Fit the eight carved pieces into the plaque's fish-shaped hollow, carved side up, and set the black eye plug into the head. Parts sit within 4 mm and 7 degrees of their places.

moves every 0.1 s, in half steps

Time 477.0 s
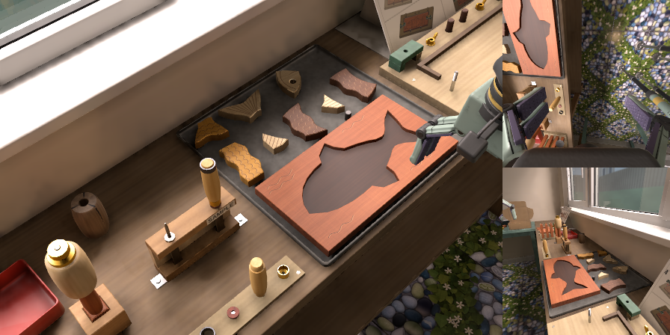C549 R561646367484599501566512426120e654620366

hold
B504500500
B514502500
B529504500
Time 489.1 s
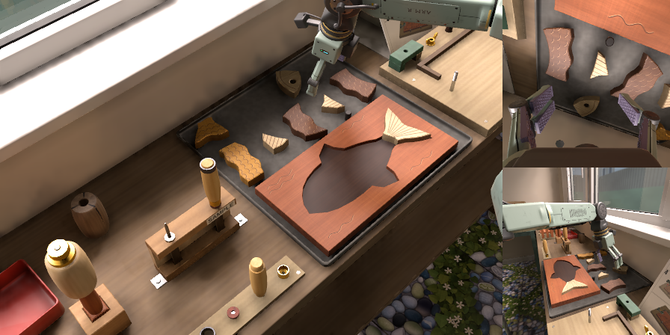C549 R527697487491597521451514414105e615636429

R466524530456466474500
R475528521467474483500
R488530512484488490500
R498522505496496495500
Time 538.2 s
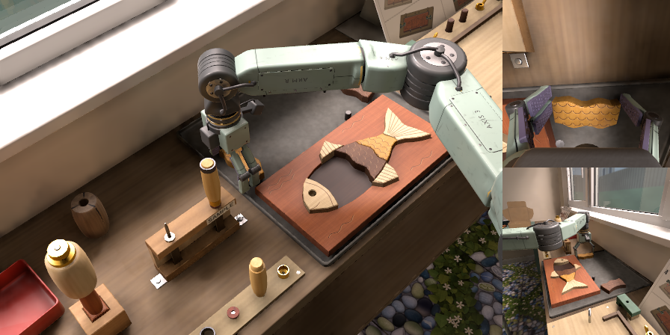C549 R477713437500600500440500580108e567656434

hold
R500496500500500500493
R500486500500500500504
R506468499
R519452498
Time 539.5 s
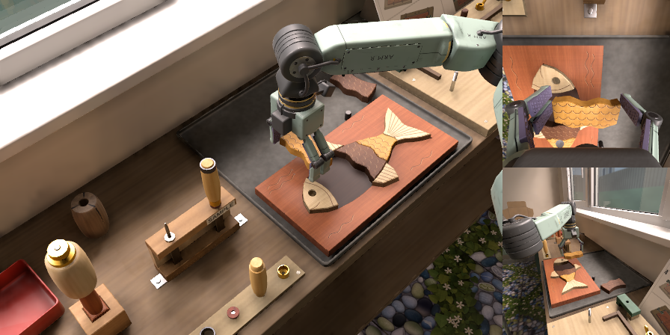C549 R512697428499600501435499576108e602647435

R596508478497494499500e597500480
R580518481497496499500e580514481
R556524486
R526524494499498498500
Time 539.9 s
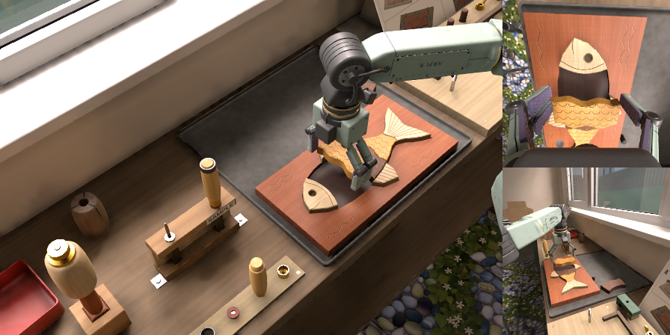C549 R528700425499600500433499574108e619648431

R506520499
R500512500
hold
hold
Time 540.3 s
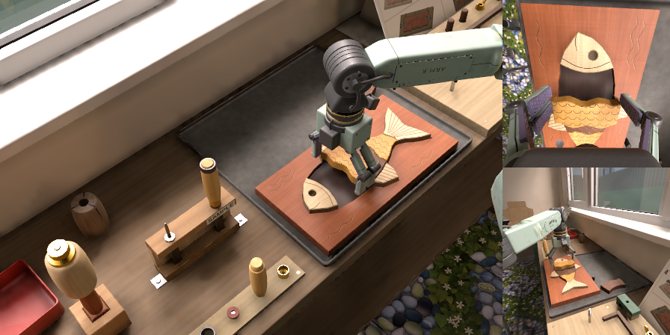C549 R530703424500600500432500574108e620650431

hold
R497504499
R497508499
R499510498
R500510500
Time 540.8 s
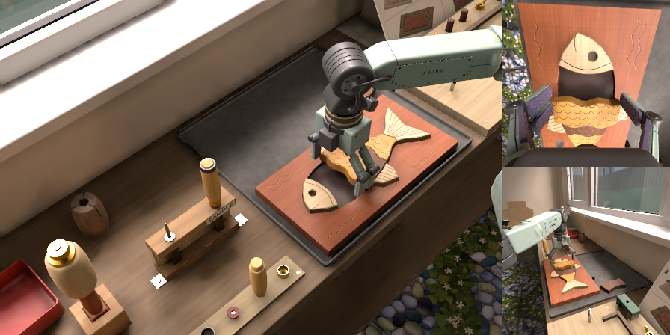C549 R530705424500600500432500574108e620650431

R500510500
R500510500
R500508500
R500508500
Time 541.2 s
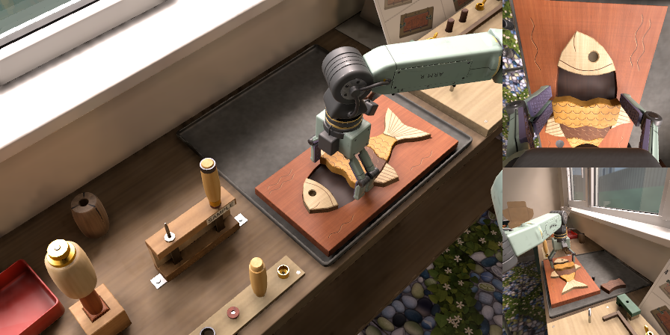C549 R530707424500600500432500574108e620651431

R500510500
R500510500
R500510500
R500508500
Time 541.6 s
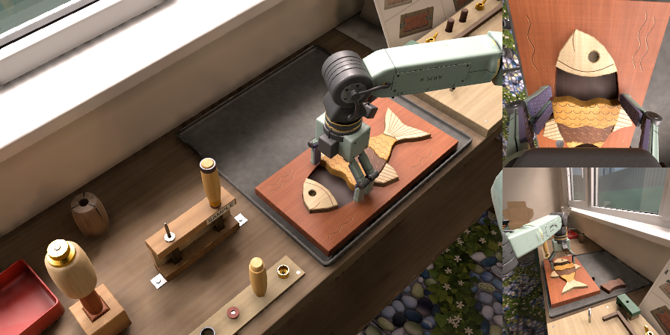C549 R530709424500600500432500574108e620652431

R500508500
hold
hold
hold
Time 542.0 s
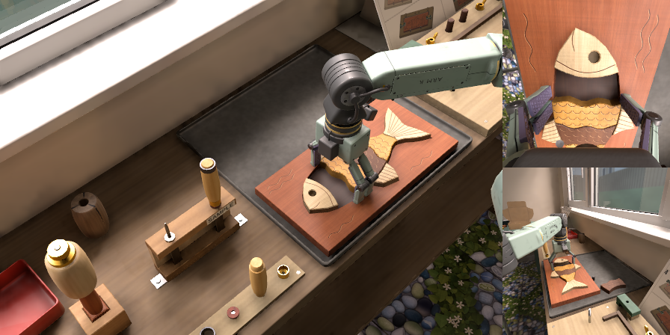C549 R530710424500600500432500574108e620653431

R500500500500500500510
R500500500500500500509
hold
hold
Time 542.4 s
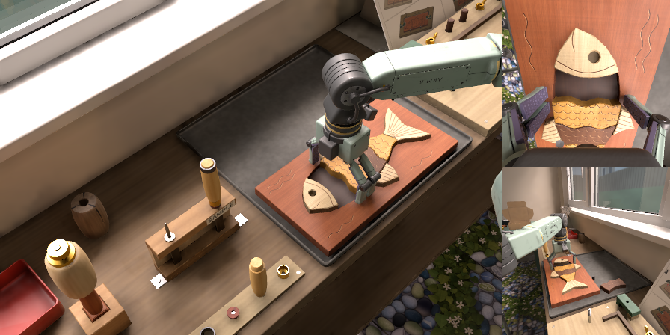C549 R530710424500600500432500574117e620653431

R500498500
R500496500
R501490502
R501480502502500499500
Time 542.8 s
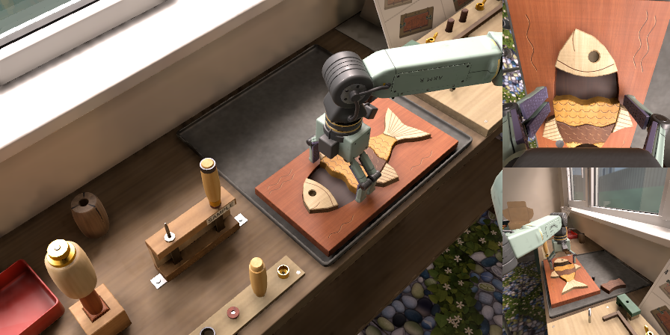C549 R530708424500600500432500574117e620652431

R503468514509498505500
R505456533520496515500
R511446555533494522500
R514444571544492526500
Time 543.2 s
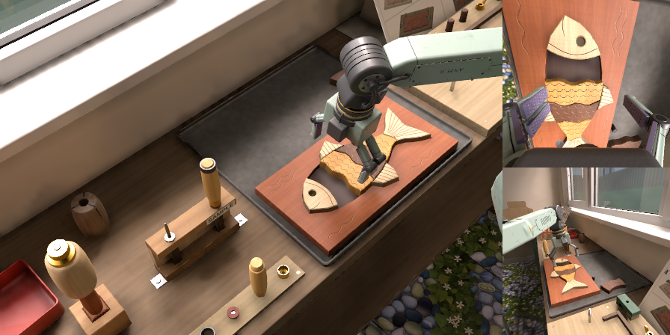C549 R531699433489598517431480570117e626648428

R516446588552492526500e573498462
R519452595554492520500e567506463
R521458603551492513500
R524468613543494506500
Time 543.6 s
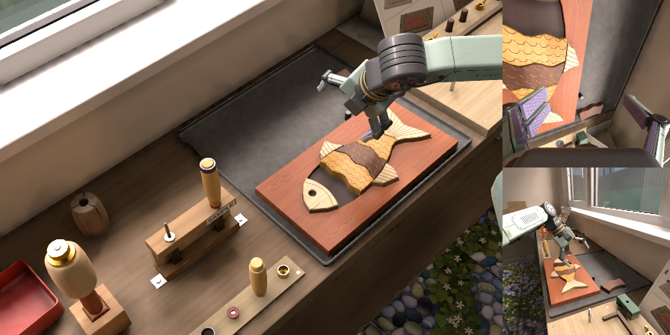C549 R535689453475583550432449552117e640648421

R525482617527494496500
R529498619506492486500
R528514613484492477500
R527528607466492472500
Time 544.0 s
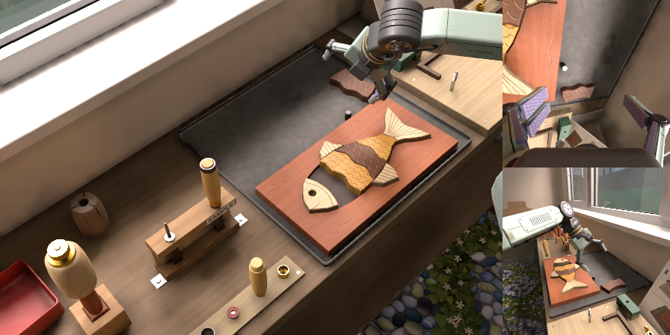C549 R542689477482586548423457548117e640648420

R524536595453492472500
R520542582445492473500
R516546570445492478500
R512550552452494483500
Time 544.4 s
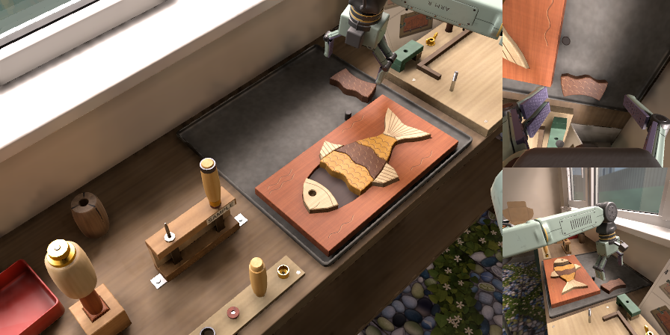C549 R546698493496599511415491553117e621647430

R509548533465496488500
R503538514
R499526503
R500512500
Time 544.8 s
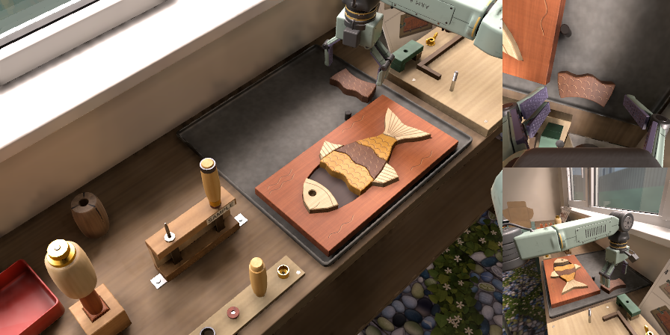C549 R547705496500600500415500552117e611651434

R500504500
hold
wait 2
R500508500500500500497
R500518500
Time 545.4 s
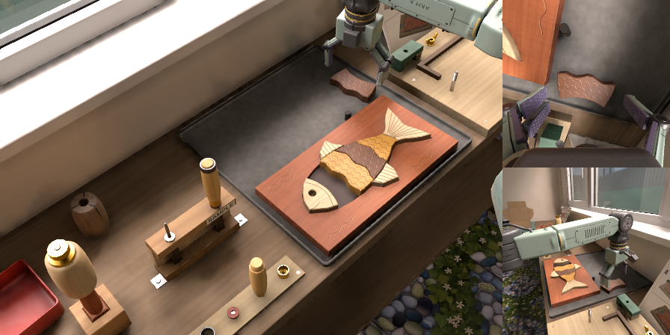C549 R547706496500600500415500552116e611652434

R500526500
R500528500
R499526498
R499522498
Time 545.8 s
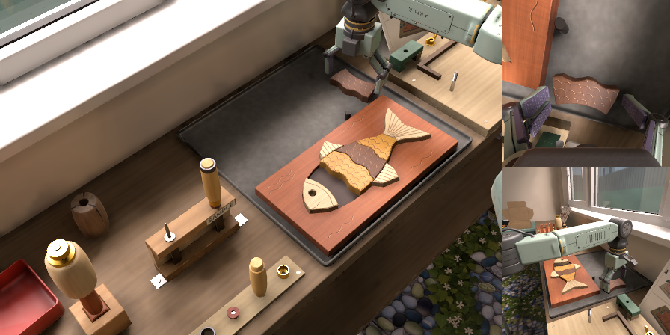C549 R547711496500600500415500552114e612654434

R500512500
hold
hold
hold
R500500500500500500486
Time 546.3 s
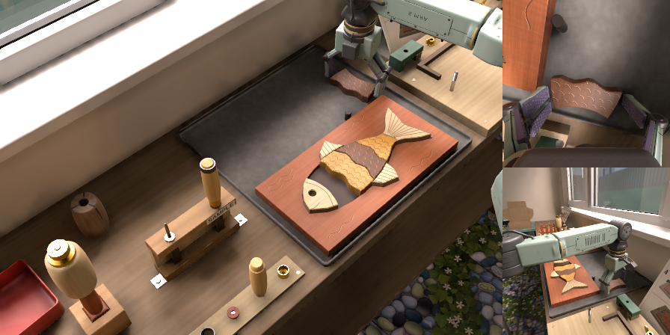C549 R547713496500600500415500552114e612655434

hold
hold
hold
hold
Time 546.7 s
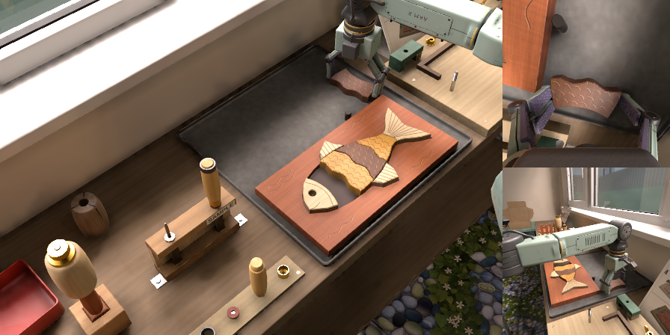C549 R547713496500600500415500552105e612655434

hold
R500494500500500500493
R500482500500500500504
R498466492500492500500
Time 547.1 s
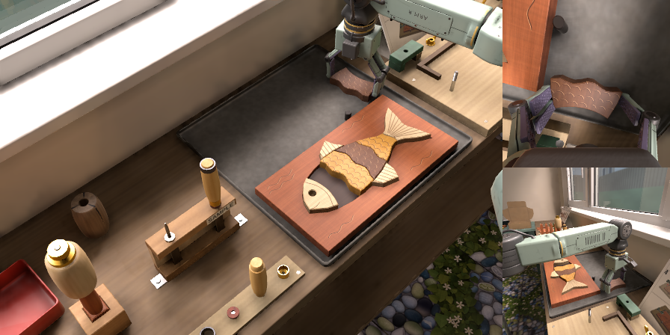C549 R547711496500600500415500552105e612654434

R493454477500474500500
R490456461500454500500
R487466446500440500500
R484476439497432499500
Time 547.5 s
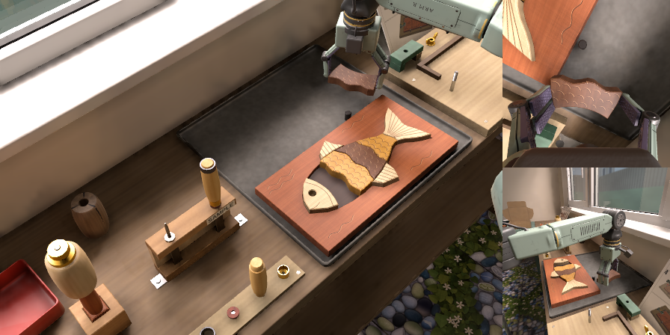C549 R545703489500600501403500525105e615650432

R483482437497428499500
R483486437498428501500e518506496
R485490436498428501500
R485492436498426501500
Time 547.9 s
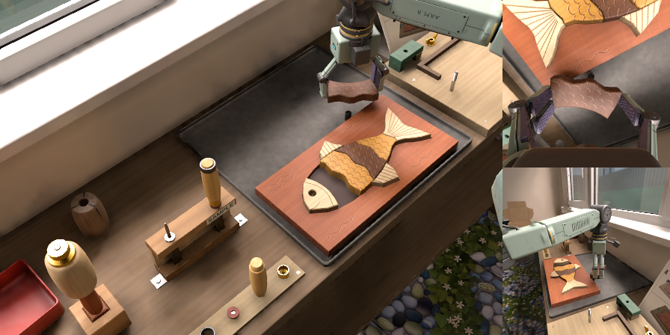C549 R541699475500600501404500472105e619650431

R485492436499428498500
R482492435499426498500
R482492435500426500500
R483496437498428501500
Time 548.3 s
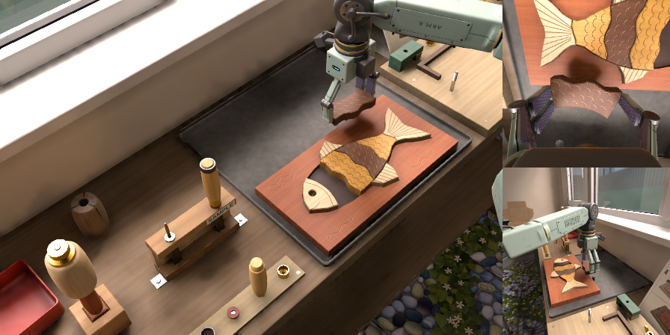C549 R538698464501600501427501432105e621650431

R484496435498426501500
R484496435497428499500
R483496437499428498500
R483498437500428500500e493484499
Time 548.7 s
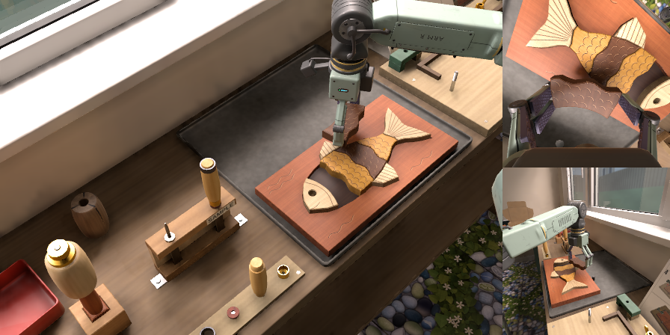C549 R534697449500600501478501402105e621650431

R483500437498426501500e496478497
R485500436498426501500e494494501
R485502436497428499500
R484504435499428498500
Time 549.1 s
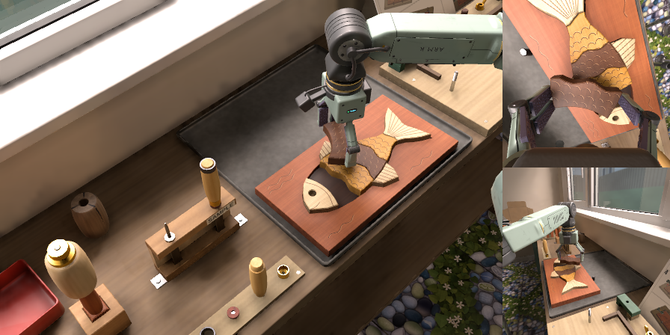C549 R531697437500600501525501403105e620649431

R482504435500428500500
R483508442498432501500
R485512447498438501500
R490516461498456501500
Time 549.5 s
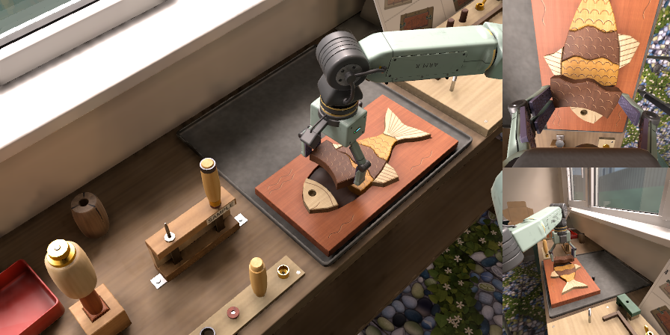C549 R527699423500600500573500431105e616651433

R495522480500478500500
R499522494
R500512500
hold
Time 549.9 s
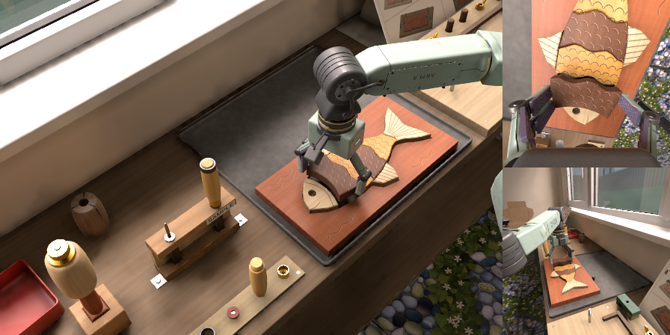C549 R526703420500600500579500439105e615653433

R500500500500500500500
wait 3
R500502500
R500506500
R500508500
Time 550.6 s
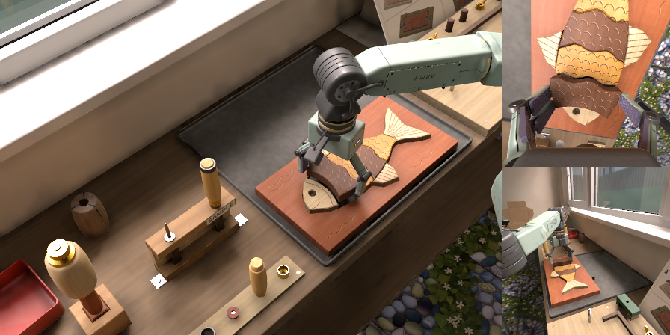C549 R526704420500600500579500439105e615654433

R500510500
R500510500
R500510500
R500508500
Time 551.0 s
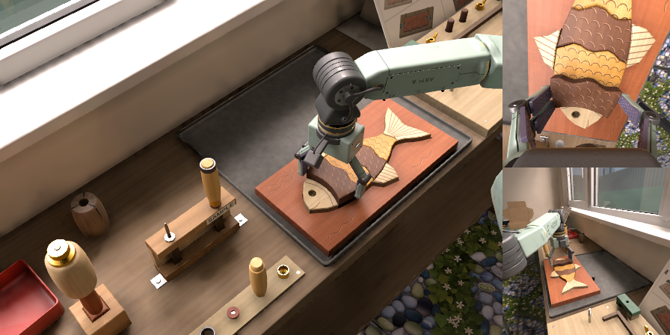C549 R526706420500600500579500439105e615655433

R500508500
R500508500
R500510500
R500510500
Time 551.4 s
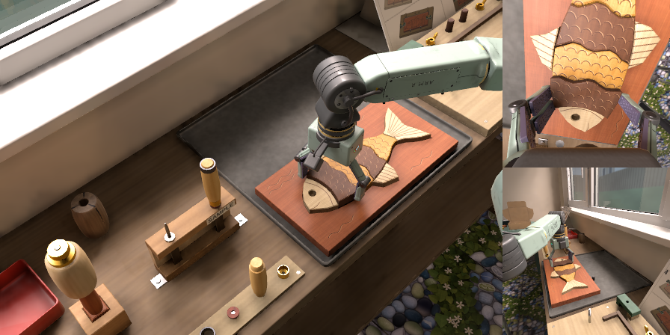C549 R526708420500600500579500439105e615656433

R502510499
R502508499
R500506500
hold
